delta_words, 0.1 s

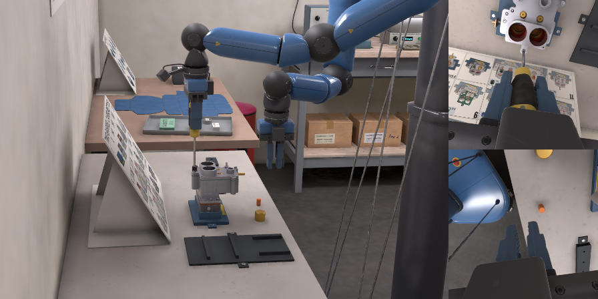R 150 614 1856, 0 100 1, -99 0 -13, 14. L -67 486 1798, 0 100 0, 18 0 -98, 29. Base. Camera 746, 1 30 96, 100 -2 0

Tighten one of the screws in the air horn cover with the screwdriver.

R right 0 L right 1 up 2 ccw 2 close 29 B500500500
